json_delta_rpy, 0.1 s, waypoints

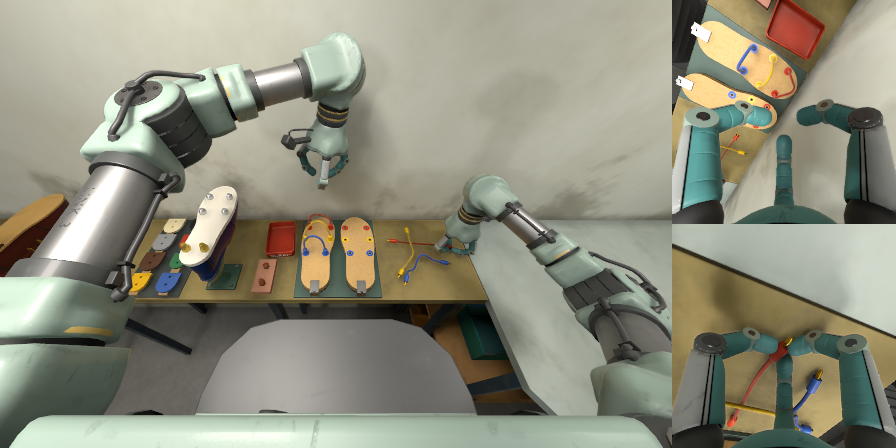R 506 -354 -2, 0 -2 -100, -99 15 0, 12, tips 0 -16 131, 10 7 131, -12 7 131. L 553 37 237, 4 19 -98, 46 87 18, 30, tips 0 23 133, 20 -11 132, -20 -11 132. Base. Head 0 49. Camera 105 -2 581, 66 0 -75, 0 -100 0

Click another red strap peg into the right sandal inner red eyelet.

{"right": {"position": {"x": -0.9, "y": -2.0, "z": 6.2}, "rotation": {"roll": 0.1, "pitch": 0.3, "yaw": -0.2}, "grip": 0.01, "thumb": {"thumb_x": 0.0, "thumb_y": 3.5, "thumb_z": -1.7}, "index": {"index_x": -3.4, "index_y": -3.9, "index_z": -2.3}, "middle": {"middle_x": 3.0, "middle_y": -2.5, "middle_z": -2.2}}, "left": {"position": {"x": 0.3, "y": -0.1, "z": -0.2}, "rotation": {"roll": -0.2, "pitch": -0.1, "yaw": 0.2}, "grip": 0.22, "thumb": {"thumb_x": 0.0, "thumb_y": 0.8, "thumb_z": 0.3}, "index": {"index_x": 1.7, "index_y": -0.5, "index_z": 0.3}, "middle": {"middle_x": -0.3, "middle_y": -0.1, "middle_z": 0.0}}, "base": {"forward": 0.2, "left": 0.3, "turn_left": 0.0}, "head": {"pan": 0.8, "tilt": -0.5}}
